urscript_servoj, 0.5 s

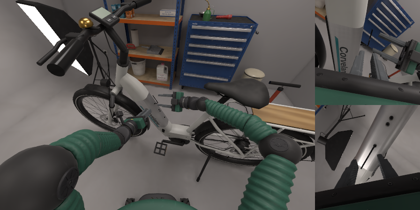R joints 43 61 68 86 23 26 36, 682 -17 726, 48 81 -33, -64 7 -76, 49. L joints -19 14 -15 135 -31 -47 47, 587 58 725, 86 -43 -27, -28 -85 44, 18. Torso joints 244. Base. Head 0 44. Camera 115 -1 1235, 72 0 -70, 0 -100 0
servoj([0.7583, 1.0596, 1.1912, 1.5035, 0.4041, 0.4569, 0.6351]) # right
rq_move(142) # right
servoj([-0.3393, 0.2395, -0.2677, 2.3475, -0.5364, -0.8214, 0.8238]) # left
rq_move(213) # left
set_torso([0.244])
set_base([0.000, 0.000, 0.0000])
set_head([0.0014, 0.7688])

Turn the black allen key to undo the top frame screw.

servoj([0.6629, 1.0802, 1.1390, 1.3457, 0.3391, 0.6010, 0.6088]) # right
servoj([-0.3390, 0.2393, -0.2675, 2.3471, -0.5380, -0.8216, 0.8246]) # left
set_base([0.000, 0.000, 0.0001])
set_head([-0.0004, 0.7686])
